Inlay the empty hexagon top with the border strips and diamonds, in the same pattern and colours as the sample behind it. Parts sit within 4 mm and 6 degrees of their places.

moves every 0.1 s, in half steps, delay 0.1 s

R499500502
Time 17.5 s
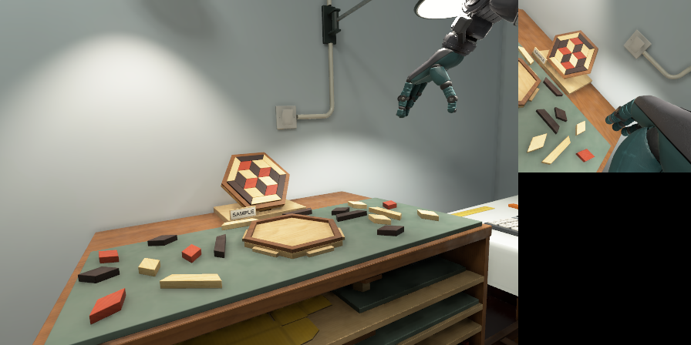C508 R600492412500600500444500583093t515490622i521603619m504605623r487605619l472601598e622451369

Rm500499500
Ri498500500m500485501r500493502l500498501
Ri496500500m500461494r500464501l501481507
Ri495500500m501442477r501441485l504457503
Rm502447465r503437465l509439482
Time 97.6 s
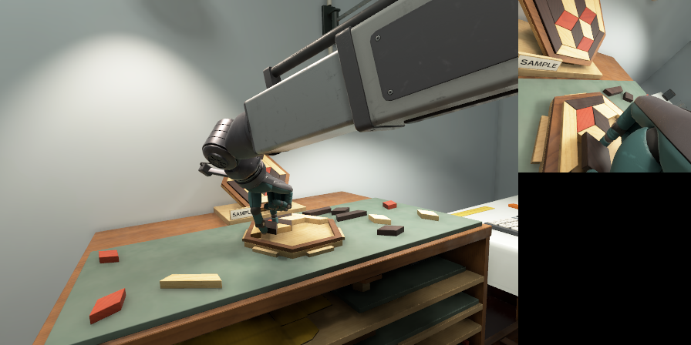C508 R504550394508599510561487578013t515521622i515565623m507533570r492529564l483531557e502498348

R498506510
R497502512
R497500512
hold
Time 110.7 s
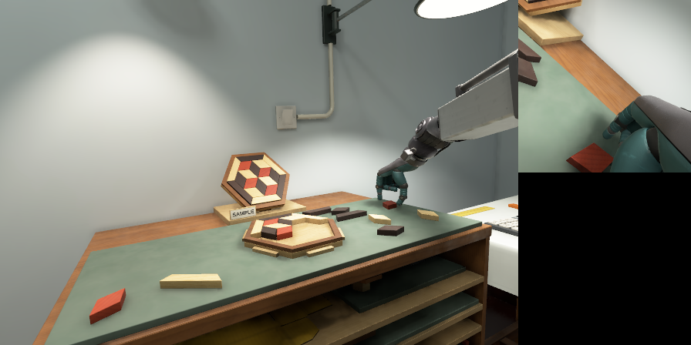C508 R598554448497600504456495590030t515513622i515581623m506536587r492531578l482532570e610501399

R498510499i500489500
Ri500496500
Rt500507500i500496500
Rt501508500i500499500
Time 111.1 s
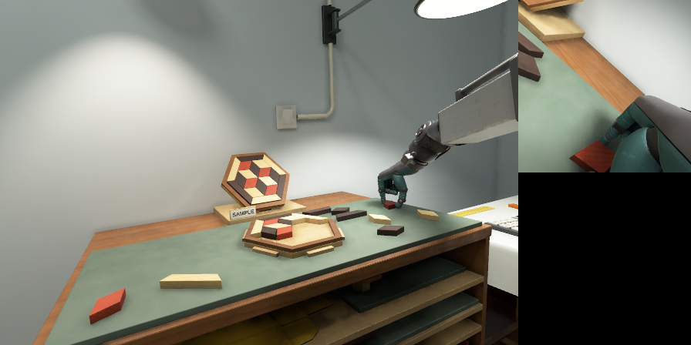C508 R598557448498600504456495590017t514520622i515568623m506536587r492531578l482532570e610502400

R499506504t501502500i500497500
Rt501506498i501493499m500500499r500500498l501500499
R499498504t501511497i501489498m500498496r500499496l501499496
R497484501t501514497i502488498
R491462496504502501500m500498496r500499496l502499496
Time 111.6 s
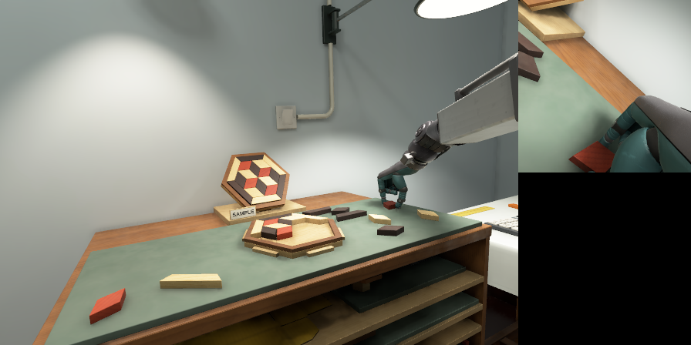C508 R598557448498600504456496590015t515520622i515565623m506536586r492531577l482532569e610502400

R478450489t501513497i502488498m500498496r500499496l502500496
R454458475504502501500m500498496r500499496l501500496
R428476460504502501500m501499496r500499496l501499496
R412490452506500502500m501499496r500499496l500499496
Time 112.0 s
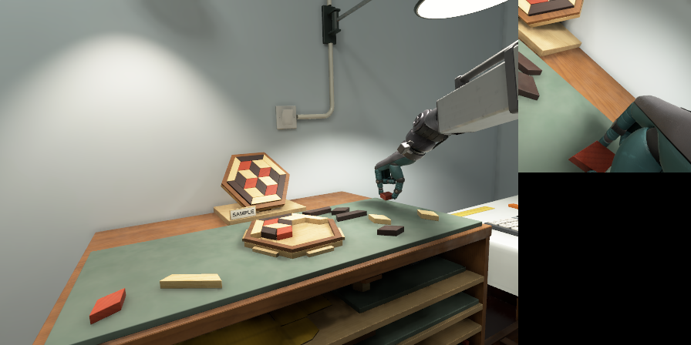C508 R593549446497600506457493590013t515520622i516565623m506533580r492530573l484531563e606495396

R408498450506500502500m501499496r500499496l500499496
R408500450503502503500i501490498m500499496r500499496
R406500450503502503500m500499496r500499496l500500498
R406502450504502501500
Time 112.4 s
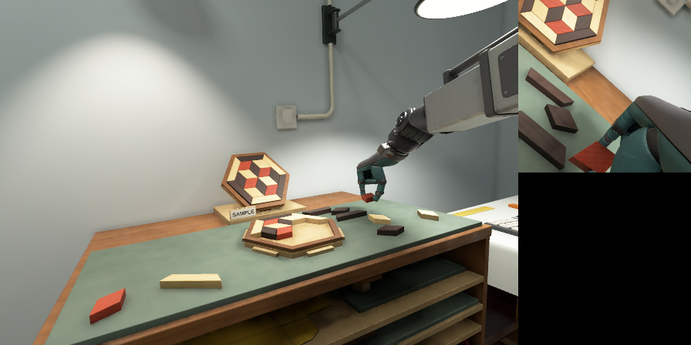C508 R574547436496599510458490590013t515520622i516564623m507532576r492528568l483530559e590495383

R406502450504502501500m500500497r500500497l501501499
R408500450505502504500
R408500450
R406502450503500503500m500501498r500501498
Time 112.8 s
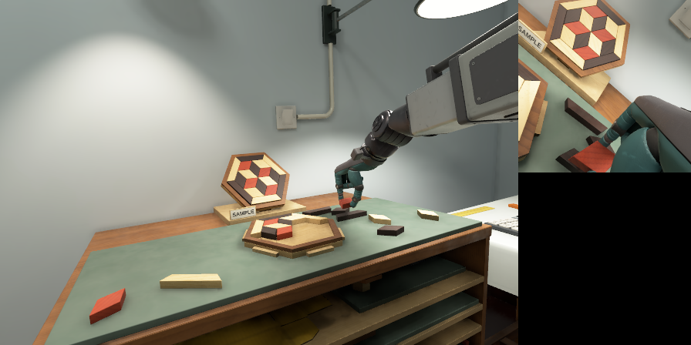C508 R557547426495599512460487591013t515520622i516564623m507532573r492528566l483531557e574495371

R406502450506502502500
R410502451506502502500
R413500452
R428502460503500503500
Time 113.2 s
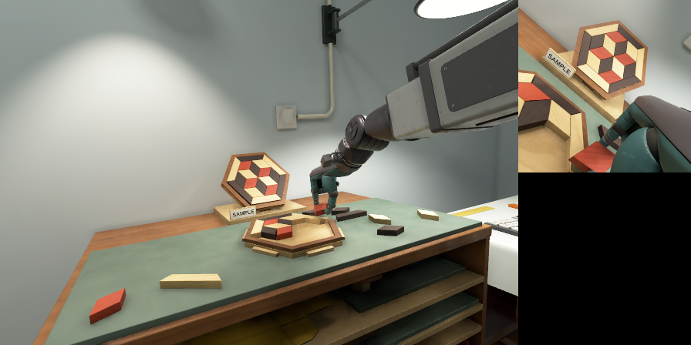C508 R537547416494598516461482591013t515520622i516564623m507533571r492529565l484531557e559496359

R445506471
R465506484501500503500
R481504493
hold
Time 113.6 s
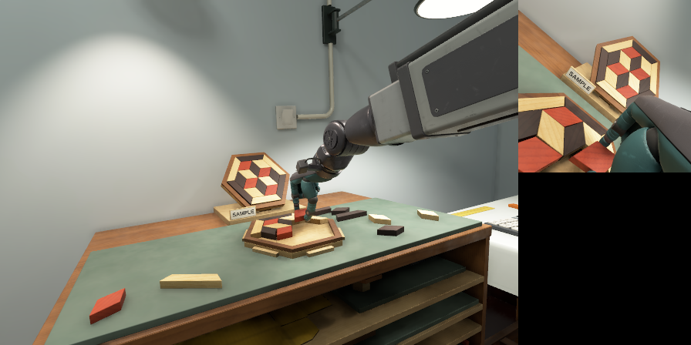C508 R522548408492598519462480590013t515520622i516564623m507533570r492529565l484531557e549497353

R498502499500500500500
hold
hold
R501508503500502500500
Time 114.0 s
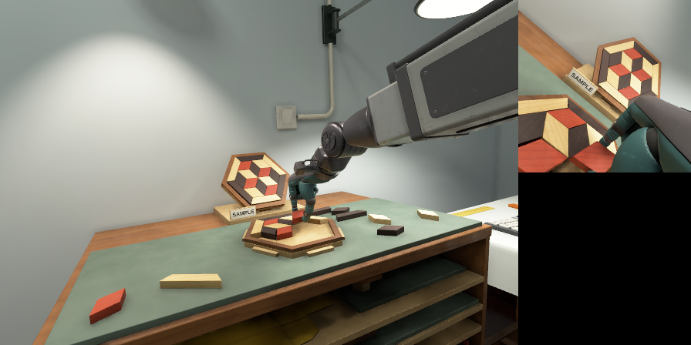C508 R522548407492598519462480590013t515520622i516564623m507533570r492529565l484531557e549498352

R502514505
R502520505500502500500
R501520503
R499514504
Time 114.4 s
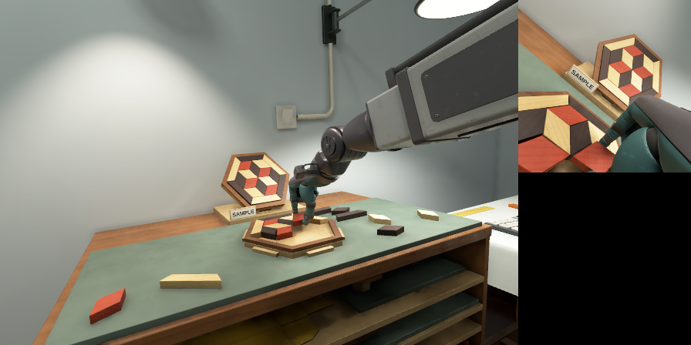C508 R522551408492598519463480591013t515520622i516564623m507533570r492529565l484531557e549500353

R495506507
R494502509
R494502509
hold
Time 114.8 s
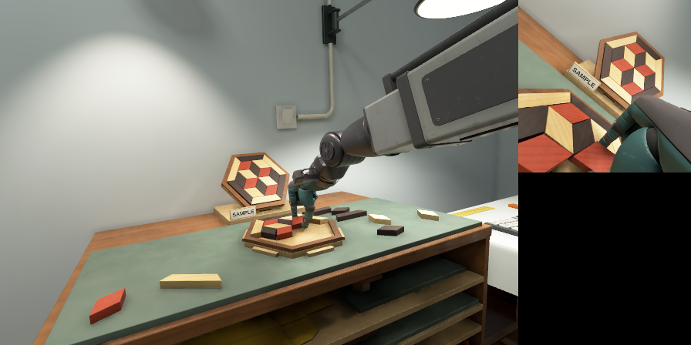C508 R521552408492598519463479591013t515520622i516564623m507533570r492529565l484531557e548501354

R499502504
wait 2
R501502503t501507499i500495499
R502502501t500501500i500501500r500500501
Rt500499500r500500501
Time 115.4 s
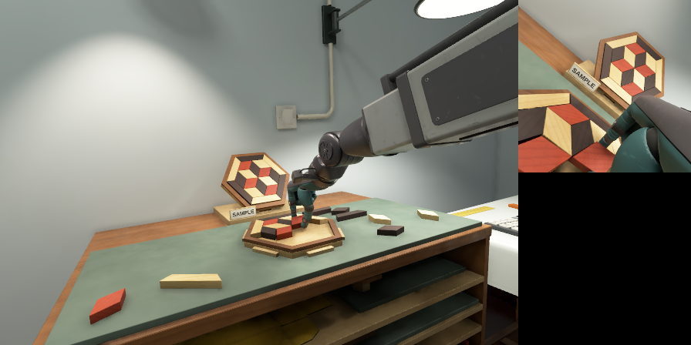C508 R521552409492598519463479591014t514520622i516564622m507533570r492529565l484531557e548501354

Ri500501500r500500499
Rt500499500i500501500r500500499
R499500502t500499500
R499490502t500495499i499506500m500500501r499500500l500500501
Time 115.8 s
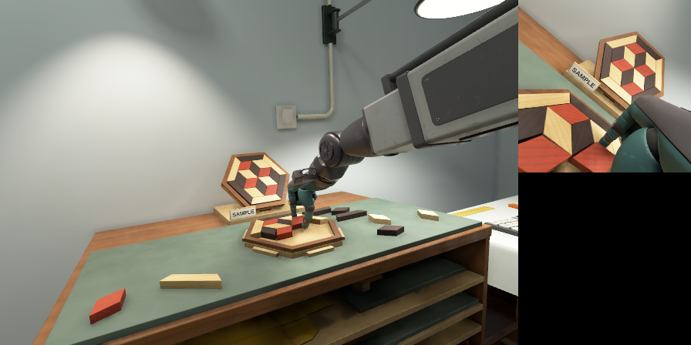C508 R521552409492598519463479591017t514517622i515565623m507533570r493529566l484531557e548501354

R501478503t501493499i500514500m500502505r499501506l500499505
R502462501t501491500i500517500m499501510l499500509
R499454502t500495501i500512500m499500509l499500506
R499468502t500499501i500505500m499502509r500501503l499502509
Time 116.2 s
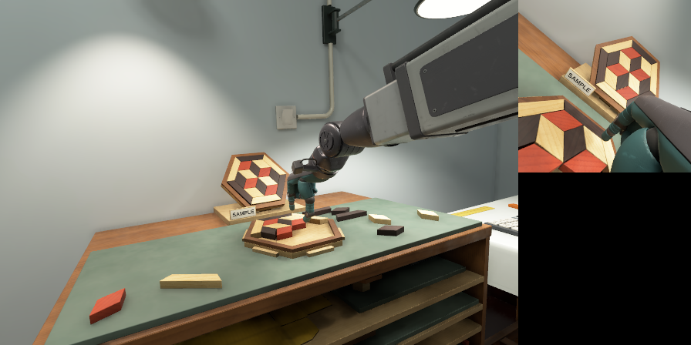C508 R521546409492598519463480591032t515510622i515580623m507534577r492530571l483530563e548498354

Rm500503505r500501503
Rt500503500m500503505
Rr499501503
Rt500503500r499501503
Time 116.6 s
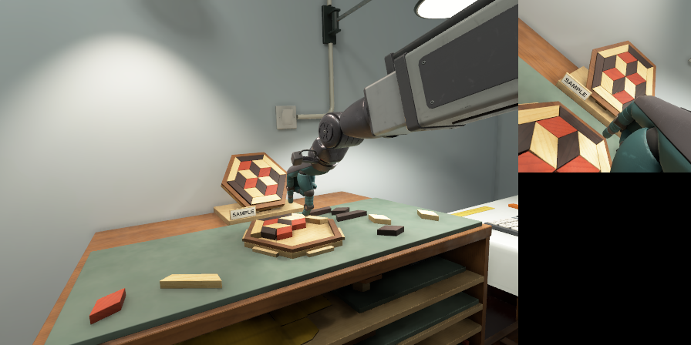C508 R521544409492598519463480591034t515510622i515582623m506536584r492531575l482532569e548494354

Rm500500502l500500502 B492495500
Rr500500501 B480487500
B472482500
B473482500
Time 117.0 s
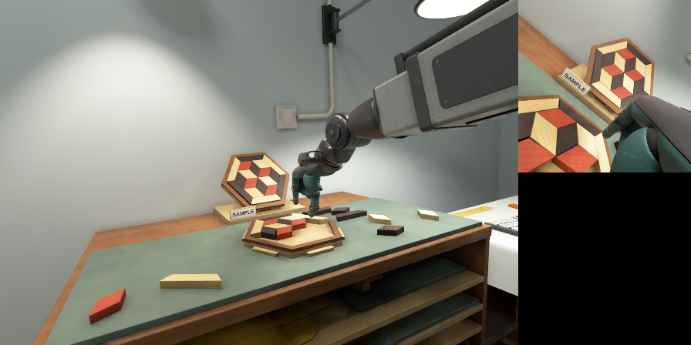C508 R527544407493598519463480591031t515513622i515582623m506536587r491532578l481532571e552494352

B482488500
hold
hold
hold
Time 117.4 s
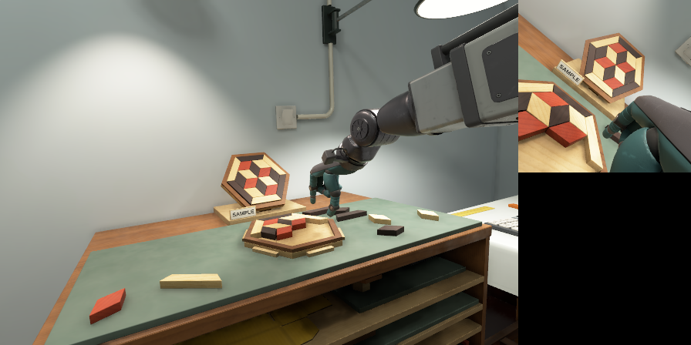C508 R534544404492598519463479591031t515513622i515582623m506536587r491531578l481532571e561494349

hold
hold
hold
hold
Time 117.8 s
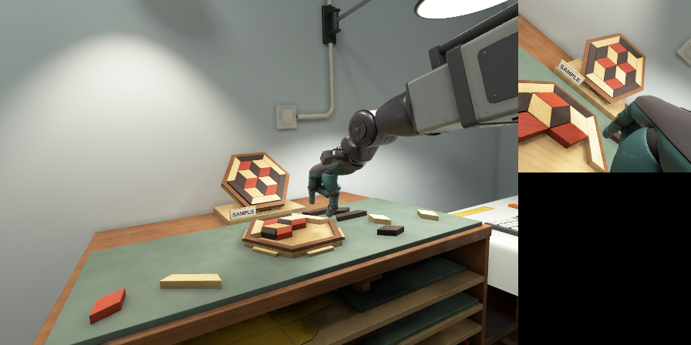C508 R534544404492598519463479591031t515513622i515582623m506536587r491531578l481532571e561494348

R513502499
R530504495498498499500
R551506490496492499500
R567506488494488498500
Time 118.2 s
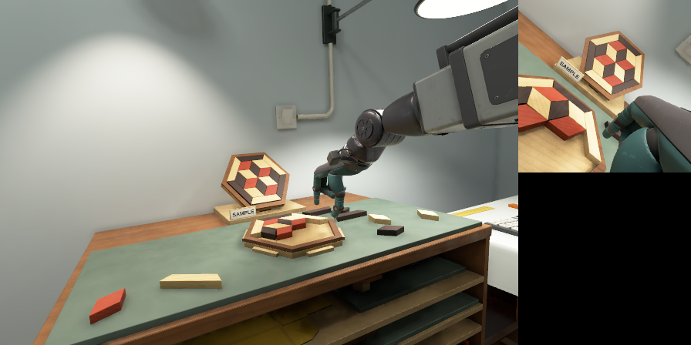C508 R538544403492598518462480590031t515513622i515582623m506536587r491531578l481532571e563494348

R583508486491484496500
R595510484490480494500
R597512483490478494500
R590514484490478494500
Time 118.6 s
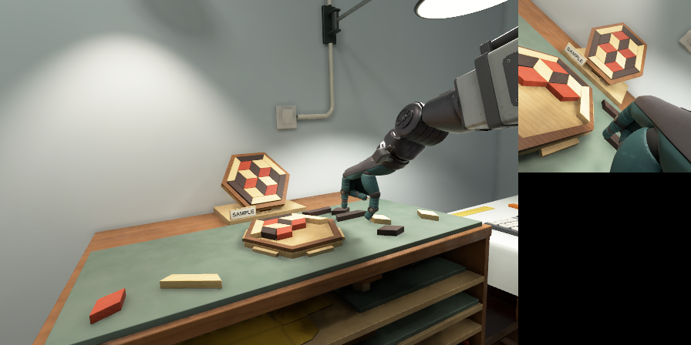C508 R556546399493599511450487586031t515513622i515582623m506536587r491531578l481532571e579494348

R572522488490482494500
R551526492491484494500
R529522497495490496500
R515514500497494497500
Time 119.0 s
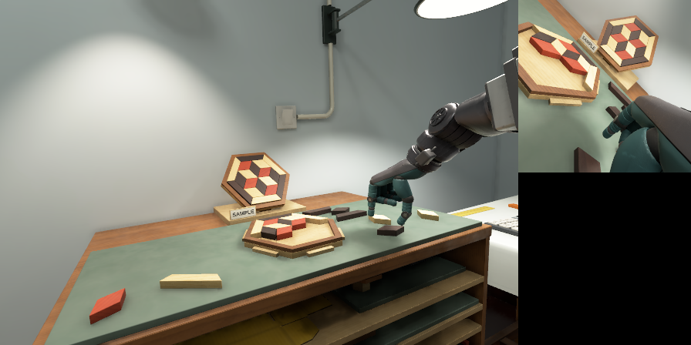C508 R570550396495600505439493579031t515513622i515582623m506536587r491531578l481532571e593495350

R506508500
hold
hold
hold
R497516501t500502500i500498500
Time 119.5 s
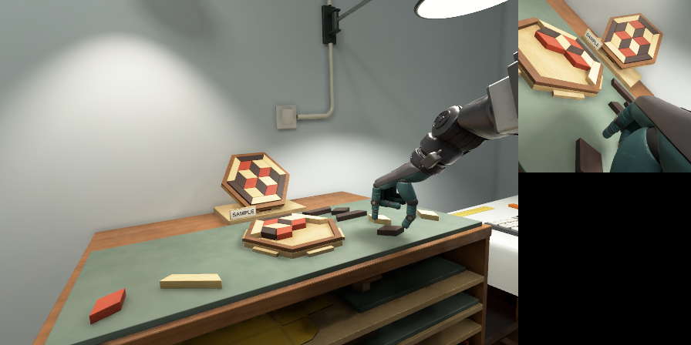C508 R571552395496600504438495578031t515513622i515582623m506536587r491531578l481532571e595496350

R497530501t500506500i500494500
R499528502t500509500i500491500
R499518502t500510500i500490500
R500510500i500490500
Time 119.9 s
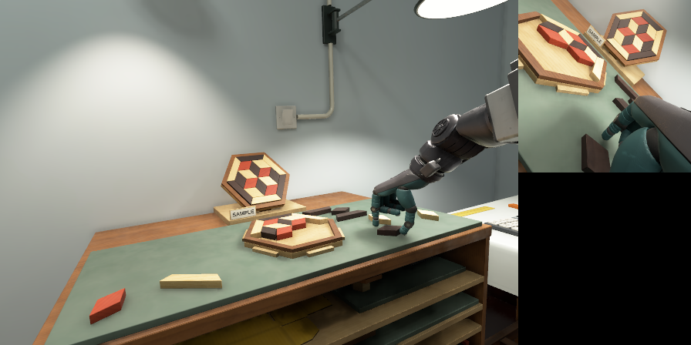C508 R571556395497600504438495578024t515518622i515577623m506536587r491531578l481532571e595500351

hold
R499506504t500505499i500494499
R499506504500498500500t501500499
R499506504t501505498i501493499m500499498r500499498l501500499
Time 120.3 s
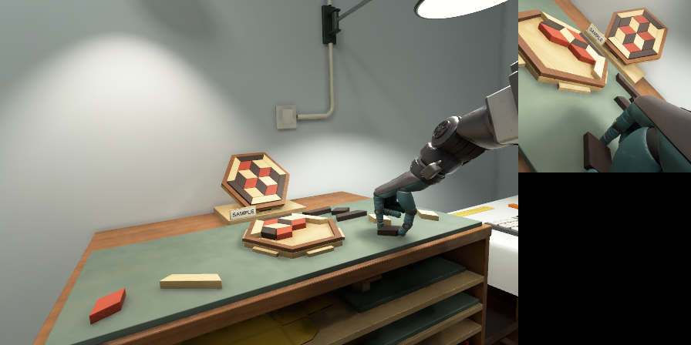C508 R571557395497600503438495578016t515522623i515569623m506536587r491531578l481532571e594500351

R499504504t501510497i501489498m500498496r500499496l502499496
R499494502502504501500t501513497i502488498
R497482501502510501500m500498496r500499496l502500496
R490462503504522501500m500498496r500499496l502500496
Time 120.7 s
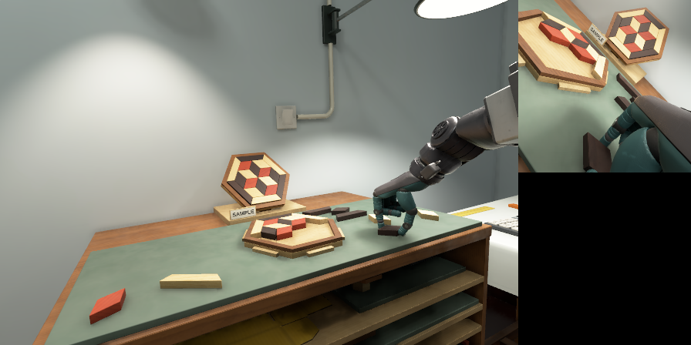C508 R571556395497600503438495578014t515521621i515566623m506535584r491531576l482531567e594500351

R479452504504534501500i501489498m500498496r500499496l502500496
R461462510504548501500m500499496r500499496l501499496
R444480516506558502500m500499496r500499496l500499496
R431492517507562503500m500499496r500499496
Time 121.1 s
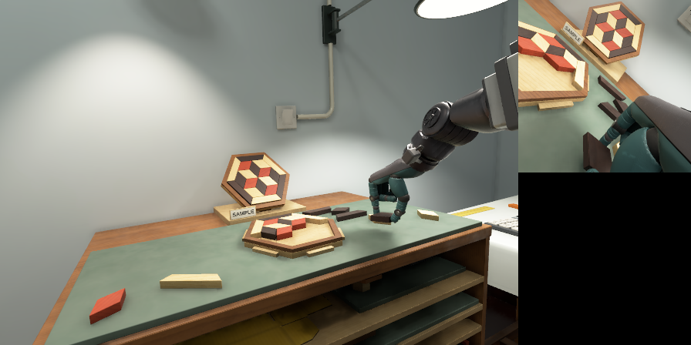C508 R567548396497600506459493591013t515522621i515566623m507533579r492530572l484531562e587494346

R421496520508562501500m500499496r500499496l500500497
R414498522509564499500m500499496r500499496
R411500523510564497500
R413500523510566497500t500512498m500500497r500500496l501501499
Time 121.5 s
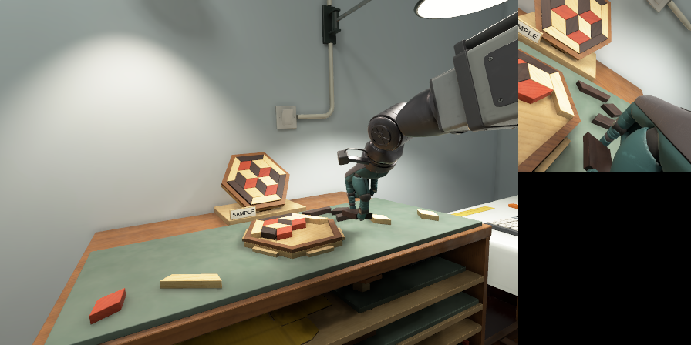C508 R554547400500599511497489599012t515522621i515566623m507532575r492528568l483530559e564494345

R417500525510564497500
R429502521508558497500
R445506514506548496500t501512497m500501498r500501497
R466506510503532497500
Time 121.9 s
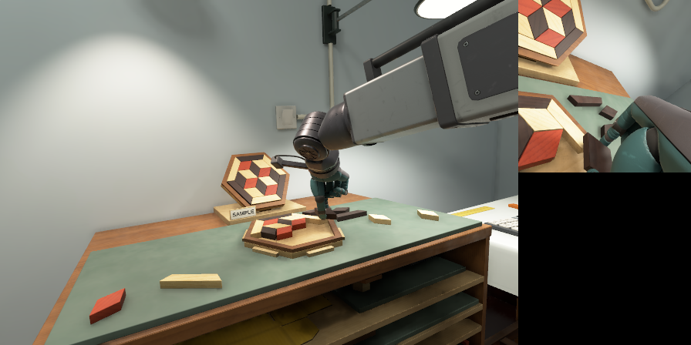C508 R535547405508598517546481587012t514522622i515566623m507532572r492528565l484531557e535497351

R483506506501518498500
R492504503499510497500
hold
R499500502500500500500
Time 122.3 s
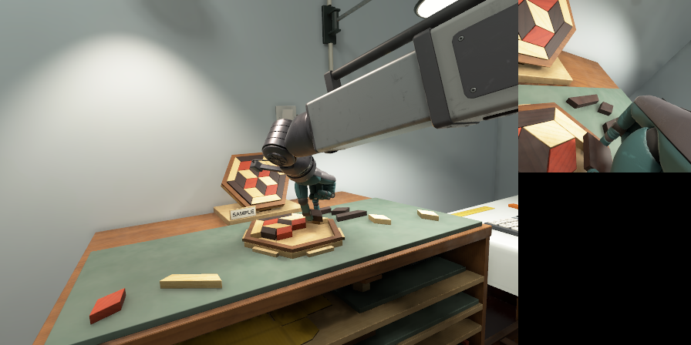C508 R530548406513598517559479578012t514522622i515566623m507533571r492529565l484531557e525499355

hold
hold
R499506502
R497512501
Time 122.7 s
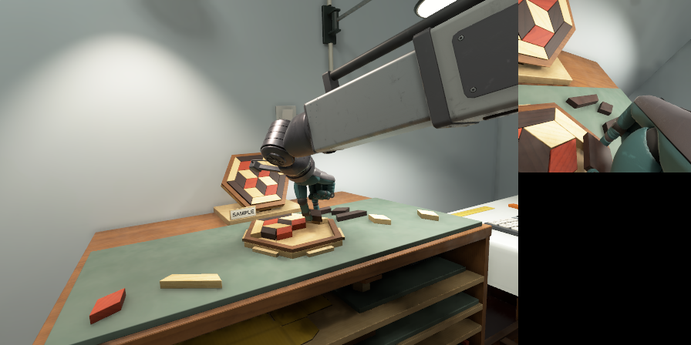C508 R530548406513598517559479578012t514522622i515566623m507533570r492529565l484531557e524499355

R497518501
R498522499
R499516504
R497506507
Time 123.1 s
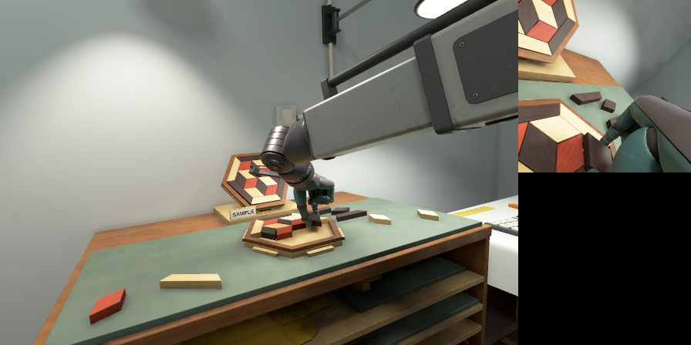C508 R530551406513598517559479578012t514522622i515566623m507533570r492529565l484531557e524502355

R496500509
R496500509
R497500507
hold
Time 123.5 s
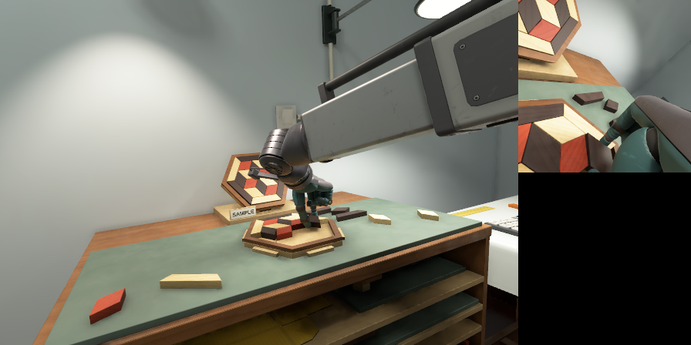C508 R529552407513598517559479578012t514522622i515567623m507533570r492529565l484531557e523502356

hold
R499502502t502509498i501490498
R500502500t501503499i501496499r500500499l500500501
Rt500499500i500501500r500500501l501500500
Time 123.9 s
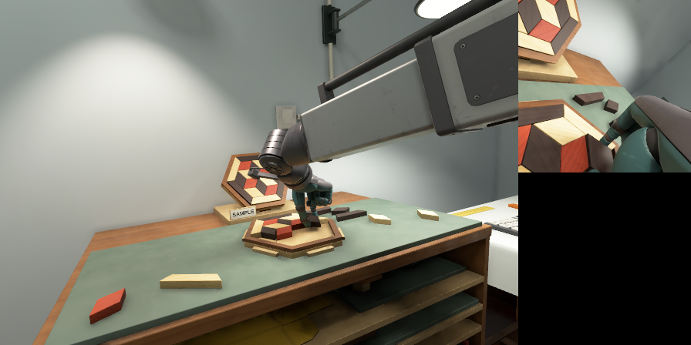C508 R529552408513598517559479578012t513522622i515567623m507533570r492529565l484531557e523502357

Rr499500500l501500500
Rt500499500r500500499l501500500
R499496502t500499500i500501500r500500499l499500500
R499482502t500497500i500502500l499500500
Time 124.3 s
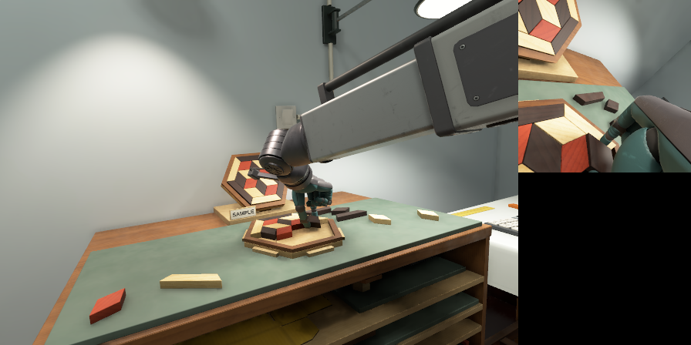C508 R529552407513598517559479578015t513521622i515569623m507533571r492529565l484531556e523503356

R506468502497500501500t500494500i500508500m500500503r500500503l500500502
R534472507497498503500t501492500i500512500m500501510l500501505
R564486513497496503500t502493500i500511500m500501507r499502509l500500506
R589494520494496504500t502496500m500503510l499501510
